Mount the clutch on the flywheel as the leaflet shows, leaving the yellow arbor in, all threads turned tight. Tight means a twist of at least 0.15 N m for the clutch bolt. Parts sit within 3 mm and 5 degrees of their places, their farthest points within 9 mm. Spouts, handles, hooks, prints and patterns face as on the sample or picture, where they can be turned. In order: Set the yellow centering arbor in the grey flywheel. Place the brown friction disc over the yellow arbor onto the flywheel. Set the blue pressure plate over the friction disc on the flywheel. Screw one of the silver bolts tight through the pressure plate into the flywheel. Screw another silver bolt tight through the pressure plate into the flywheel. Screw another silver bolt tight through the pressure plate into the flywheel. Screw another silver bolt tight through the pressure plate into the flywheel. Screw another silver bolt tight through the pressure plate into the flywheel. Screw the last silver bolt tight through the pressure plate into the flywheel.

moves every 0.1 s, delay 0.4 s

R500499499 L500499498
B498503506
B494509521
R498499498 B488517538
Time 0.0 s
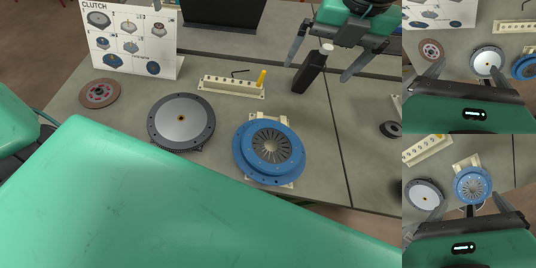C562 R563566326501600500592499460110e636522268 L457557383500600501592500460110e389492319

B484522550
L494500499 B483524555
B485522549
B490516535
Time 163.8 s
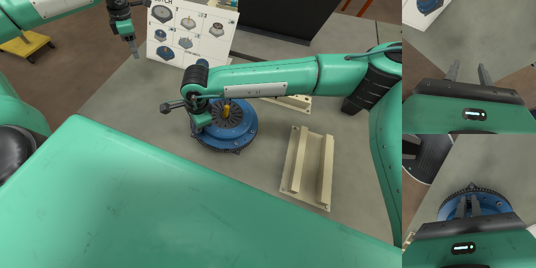C562 R496630325500600500456500590015e587555308 L436605397500600499533499406046e372549330

R485499494
R489499491
R499499491
R513499496
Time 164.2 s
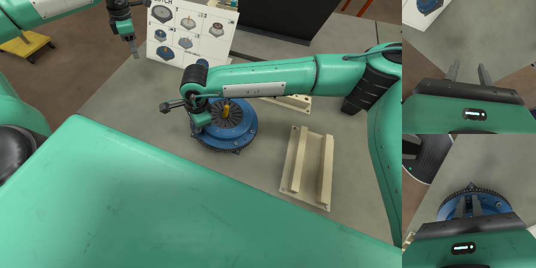C562 R495630326501600499456501590016e584555309 L436605397500600499533499406046e371549330

R520499503
R513499510
R505499511
R491499502
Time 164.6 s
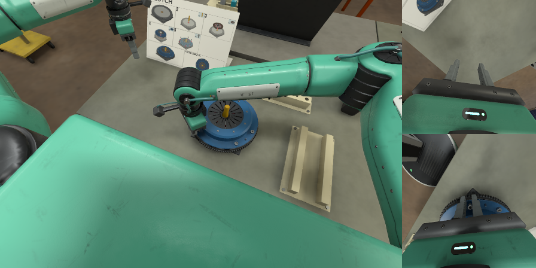C562 R493630323500600500455500590015e586555308 L436605397501600499533499406046e372549330

R483499493
R486499490
R498499491
R512499496e512497497
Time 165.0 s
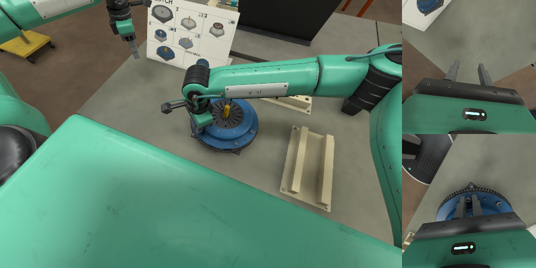C562 R495630326500600500455500590016e585555309 L436605397500600499533499406046e371549330

R519499502e516495496
R513500510
R504500510
R490499501
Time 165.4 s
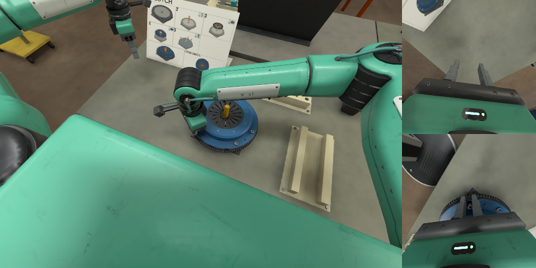C562 R493630323500600500455500590015e586555308 L436606397501600499533499406046e372549330

R483499493
R486499490
R498499491
R513499496
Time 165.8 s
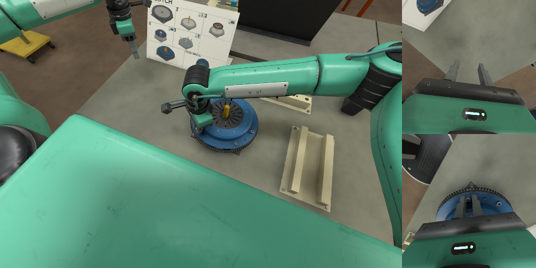C562 R495631326500600500456500590016e585555309 L436605397500600499533499406046e371549330

R520499503
R513499510
R505500511
R490499502
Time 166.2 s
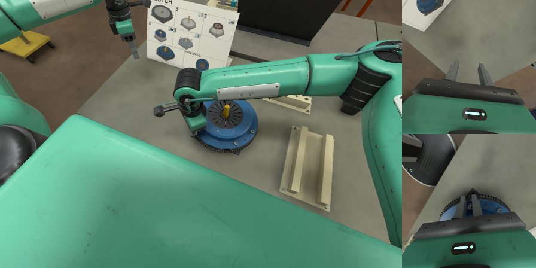C562 R493631323500600500455500590015e586555308 L436606397501600499533499406046e372549330

R483499494
R486499490
R498500491
R512500496
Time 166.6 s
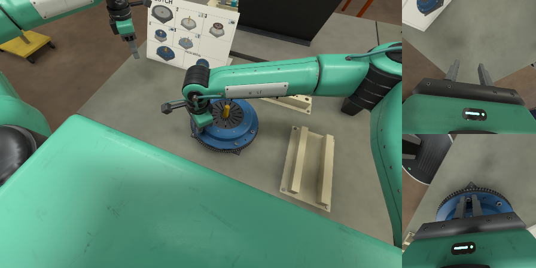C562 R495631326500600500455500590016e585555309 L436605397500600499533499406046e371549330

R519499502
R513499509
R504499510
R490499502
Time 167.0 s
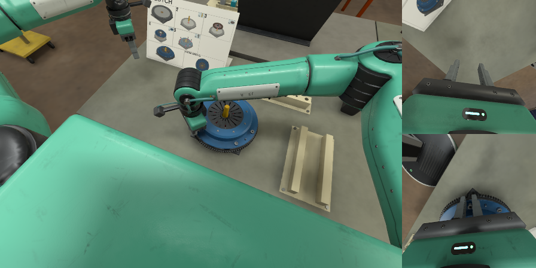C562 R493631323500600500456500590015e585555309 L436606397501600499533499406046e372549330

R482499493
R486499490
R498499491
R512499496
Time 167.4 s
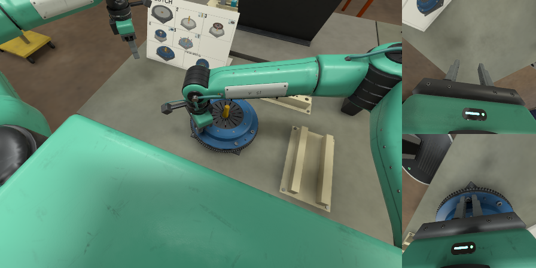C562 R496631326500600500456500590016e585555309 L436605397500600499533499406046e371549330

R519499502
R513500510
R504499510
R490499501
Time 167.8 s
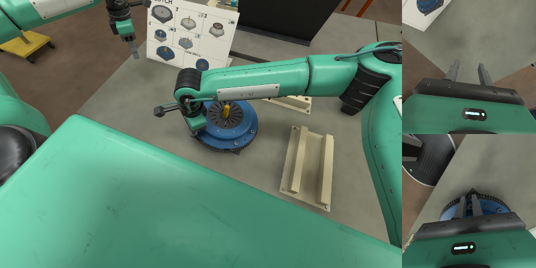C562 R493631323500600500455500590015e585555308 L436606397501600499533499406046e372549330

R483499493
R486499490
R498499491
R512499496
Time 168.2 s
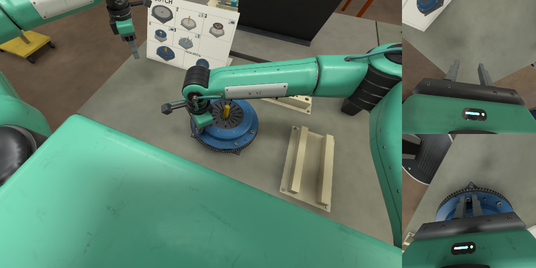C562 R495631326500600500456500590016e585555309 L436605397500600499533499406046e371549330

R519499503
R513500510
R504500510
R490499502
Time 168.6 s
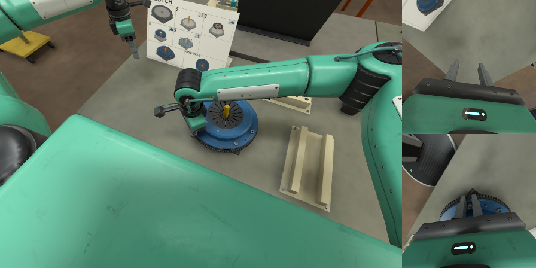C562 R493631323500600500455500590015e586555308 L436606397501600499533499406046e372549330

R483499493
R486500490
R497500491
R512500495
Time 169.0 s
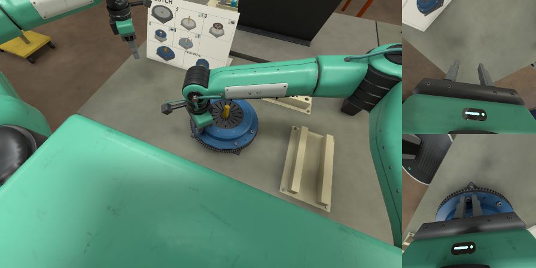C562 R496631326500600500456500590016e585556309 L436605397500600499533499406046e371549330

R519500502
R513500510
R506500512
R492500503
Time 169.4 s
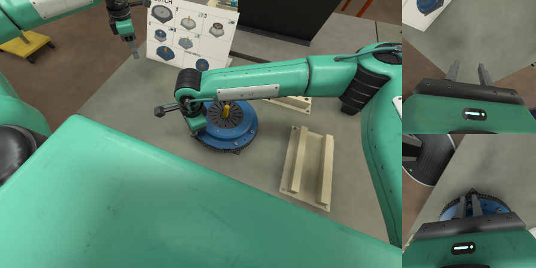C562 R493631323500600500456500590015e585555308 L436606397501600499533499406046e372549330

R485500494
R486500490
R496500490
R510500495
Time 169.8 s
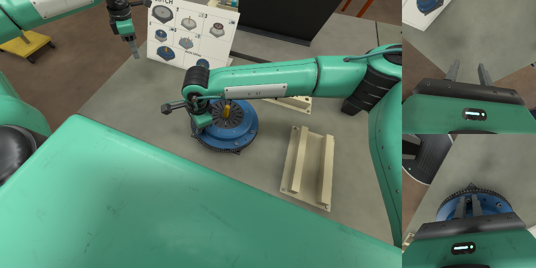C562 R495631326500600500455500590016e585556309 L436605397500600499533499406046e372549330

R519500501
R514500509
R506500512
R492500503e485499504
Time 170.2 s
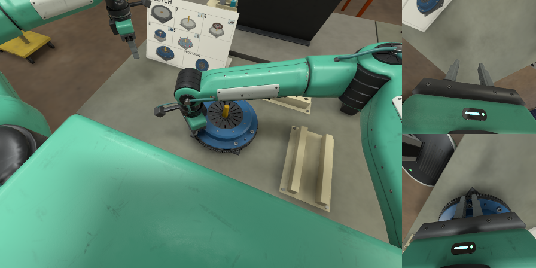C562 R493631323500600500456500590015e585556308 L436606397501600499533499406046e372549329

R484500494e484498504
R485500489 Le501501501
R494500489
R501500492
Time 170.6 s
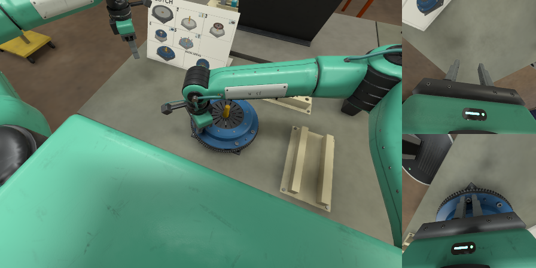C562 R495631326500600500456500590016e585555309 L436605397500600499533499406046e372549330

hold
hold
hold
hold
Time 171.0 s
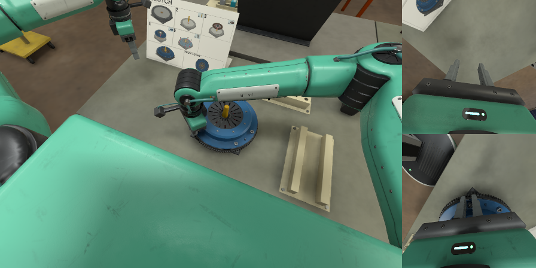C562 R492631323500600501456500590015e584555309 L436605397501600499533499406046e372549329

hold
R508500501
R515500504
R510500509
R507500513
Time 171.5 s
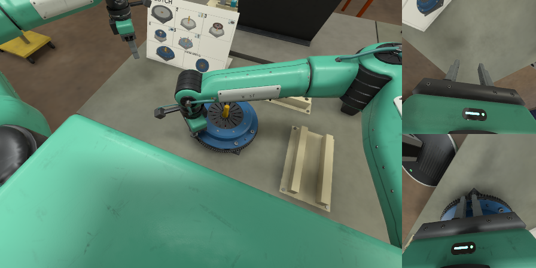C562 R492631323500600500456500590015e584556309 L436605397500600499533499406046e372549330

R503500511
R497500502501499499500
R501500500501492499500
R506500500501485500500
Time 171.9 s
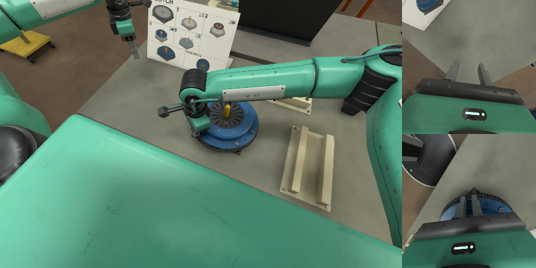C562 R494631324498600499455500589014e587556309 L437605397501600499533499406046e373549331

R506500500501483500500
R504500500501485500500
R502500500501491500500
hold
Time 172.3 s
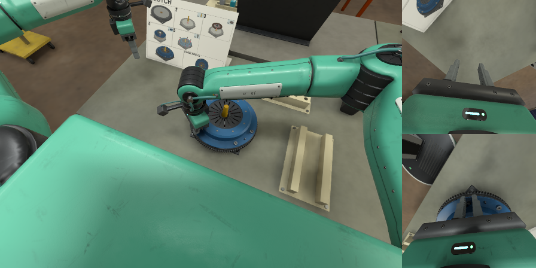C562 R494631325500600499448500585015e586556309 L436605397500600499533499406046e372549330

hold
R501500499500499500485
Re497496501
Le502499502
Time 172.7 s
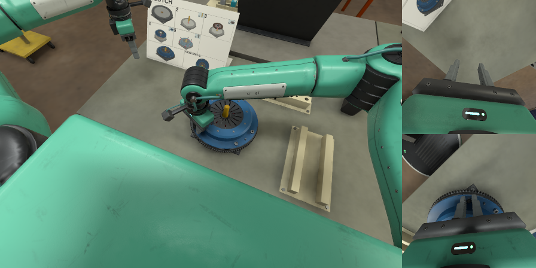C562 R495631325499600500434500575015e586555308 L436605397500600499533499406046e372549330

hold
R500500499501502500500
R500500499501511500500
R500500499500521500500
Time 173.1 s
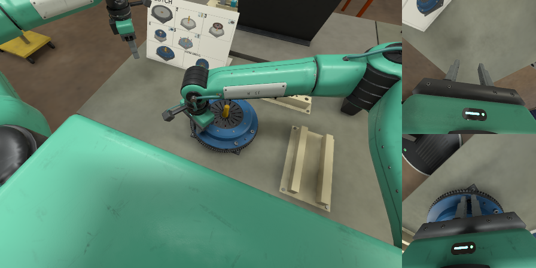C562 R496630325500600500434500575011e586553309 L436605397500600499533499406046e372549330

R500500499500527500500
R500500499500529500500
R500500499500528500500
R500500498500524500500
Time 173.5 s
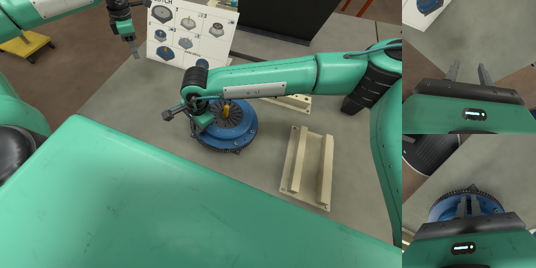C562 R496631325500600500442500581011e586554308 L436605397500600499533499406046e372549330

R500500498500515500500
hold
R500500498500499500500
R500500498500497500500
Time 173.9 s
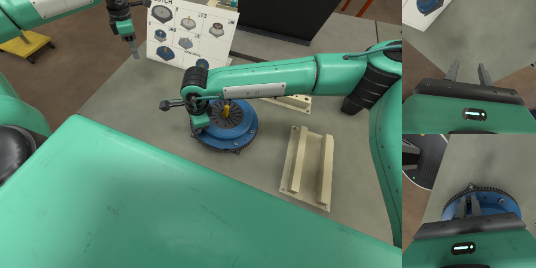C562 R496631326500600500479500598012e586554308 L436605397500600499533499406046e372549330

R500500498500497501500
hold
hold
R500500498500501500500
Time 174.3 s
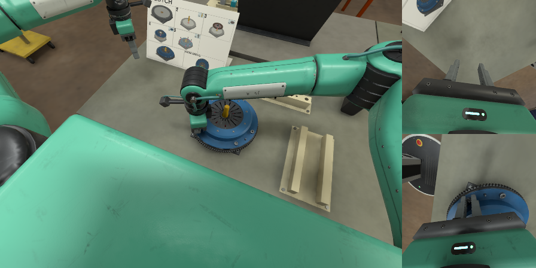C562 R496631326500600501486499599012e586554308 L436605397500600499533499406046e372549330

R500500498500503500500
hold
hold
hold
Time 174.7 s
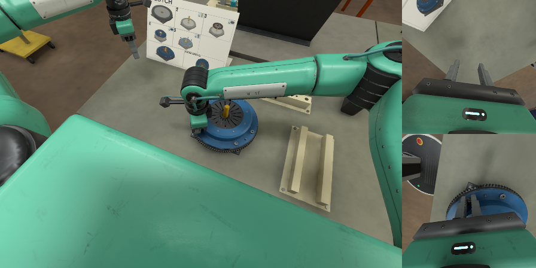C562 R496631326500600501485499599012e586554308 L436605397500600499533499406046e372549330

R500500498500500500510
R500500498500500500505
hold
hold
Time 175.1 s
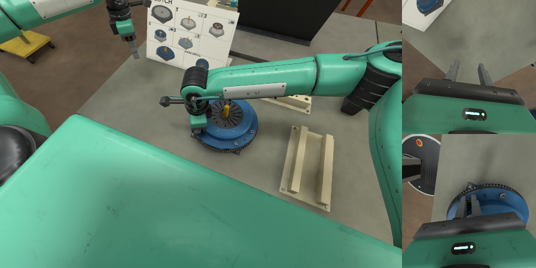C562 R496631326500600501487499599012e586554308 L436605397500600499533499406046e372549330

R499499498
R499496498
R500488498
R501477499
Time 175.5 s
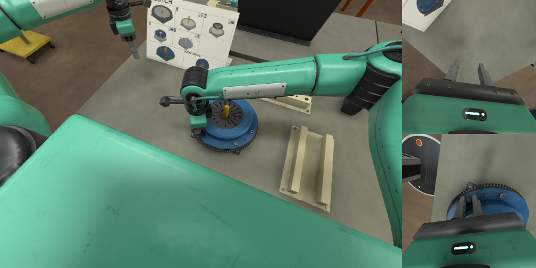C562 R496631326500600501487499599017e586554308 L436605397500600499533499406046e372549330

R501469499
R500465499
R500464499
R501463499
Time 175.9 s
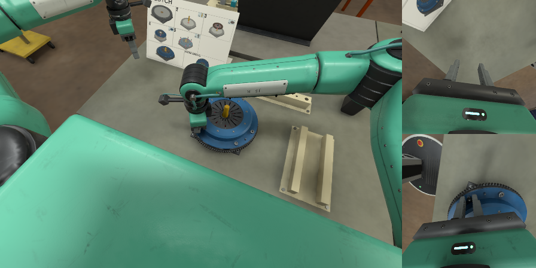C562 R496626325500600501487499599017e587552308 L436605397500600499533499406046e372549330

R505465498
R511468498
R520476497
R531487496
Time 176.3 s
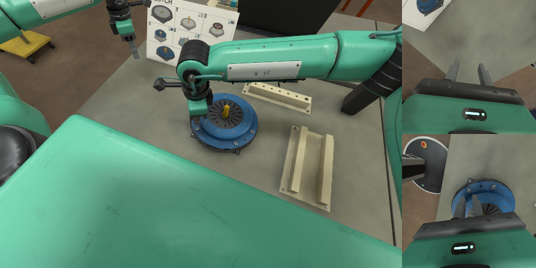C562 R496611325500600501487500599017e588543307 L436605397500600499533499406046e372549330

R540494495
R547497495
R550499495500500500529
R551500494
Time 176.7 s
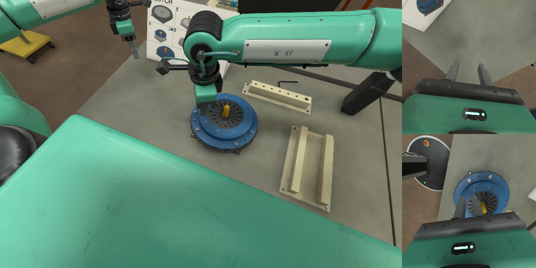C562 R504601325500600500487500599017e596538304 L436605397500600499533499406046e372549330

R551500494
R550500495
R548500495
R545499495
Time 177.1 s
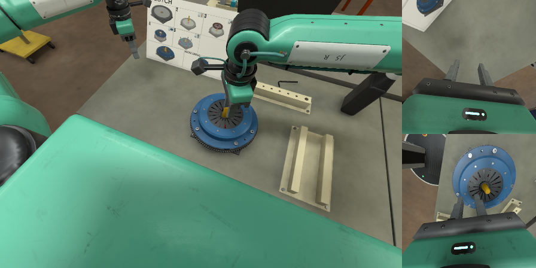C562 R525600323500600501487499599046e615538294 L436605397500600499533499406046e371549330

R538499496
R527500496
R516500497
R507499499
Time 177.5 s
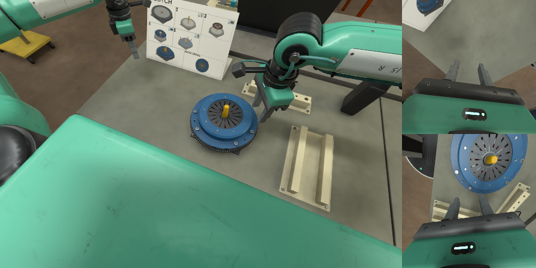C562 R546600322500600500487500599046e631540280 L436605397500600499533499406046e371549330

R502499499
hold
hold
hold
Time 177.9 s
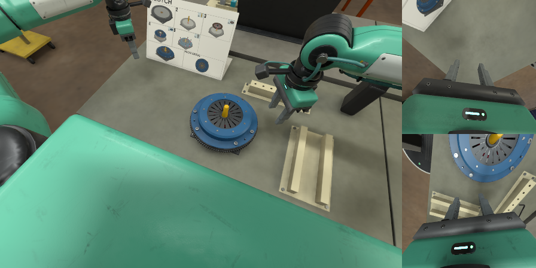C562 R554600321500600500487500599046e637540274 L436605397500600499533499406046e371549330

hold
hold
hold
hold
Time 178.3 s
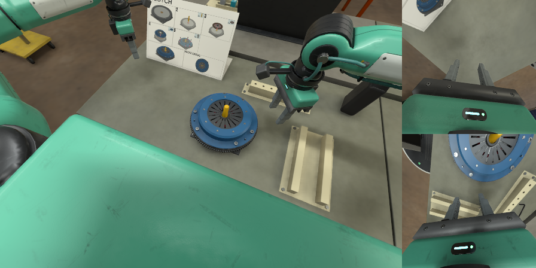C562 R555600321500600500487500599046e637540274 L436605397500600499533499406046e371549330

hold
hold
hold
hold
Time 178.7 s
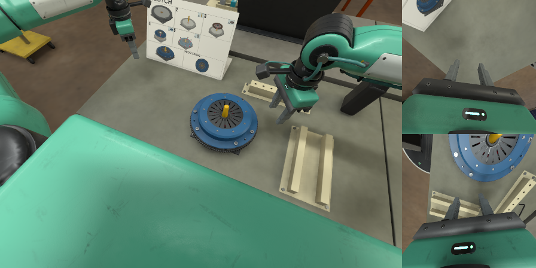C562 R554600321500600500487500599046e637540274 L436605397500600499533499406046e371549330

done
